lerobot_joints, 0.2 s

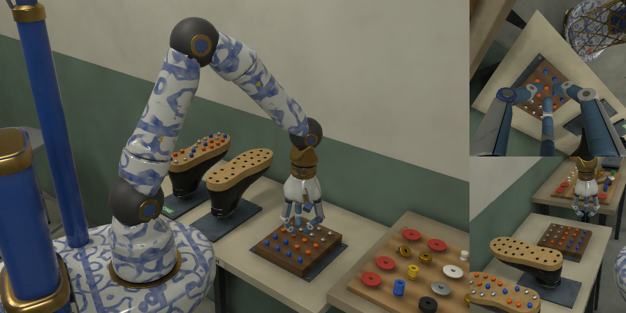R joints -13 22 -20 119 11 41 -139, 443 -31 140, -2 0 -100, -58 82 1, 20, tips 0 -18 147, 16 9 146, -15 9 146. Torso joints 536. Base. Camera -112 -859 862, 37 80 -47, 90 -43 -2
{"j1.pos": -12.5, "j2.pos": 22.1, "j3.pos": -19.8, "j4.pos": 119.5, "j5.pos": 10.6, "j6.pos": 41.3, "j7.pos": -139.4, "grip.pos": 14, "thumb_x.pos": 0.0, "thumb_y.pos": -17.9, "thumb_z.pos": 146.6, "index_x.pos": 15.6, "index_y.pos": 9.0, "index_z.pos": 146.4, "middle_x.pos": -15.4, "middle_y.pos": 9.0, "middle_z.pos": 146.5, "t1.pos": 536.4, "forward.pos": 0.0, "left.pos": 0.0, "turn_left.pos": 0.0}

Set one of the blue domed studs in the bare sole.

{"j1.pos": -10.5, "j2.pos": 25.9, "j3.pos": -17.6, "j4.pos": 120.5, "j5.pos": 12.2, "j6.pos": 36.0, "j7.pos": -142.4, "grip.pos": 14, "thumb_x.pos": 0.0, "thumb_y.pos": -17.8, "thumb_z.pos": 147.2, "index_x.pos": 15.9, "index_y.pos": 9.2, "index_z.pos": 146.6, "middle_x.pos": -16.0, "middle_y.pos": 9.5, "middle_z.pos": 146.5, "t1.pos": 536.5, "forward.pos": 0.0, "left.pos": -0.1, "turn_left.pos": 0.0}
